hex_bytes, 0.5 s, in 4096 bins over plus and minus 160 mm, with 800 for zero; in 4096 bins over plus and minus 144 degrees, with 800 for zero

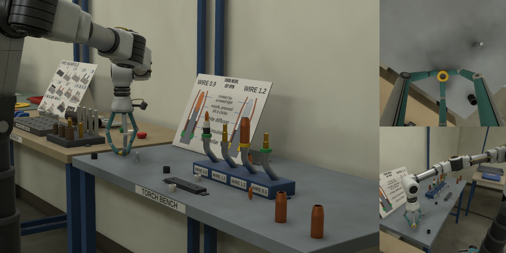R -238 469 2216, 0 100 0, -70 0 -71, 28, tips 0 -20 199, 17 10 199, -18 10 199. Base. Camera 482, 0 17 99, 100 -1 0

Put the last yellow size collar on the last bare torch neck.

800800800800800800F098008667E57847BB7BB87B7AE7C8800800800
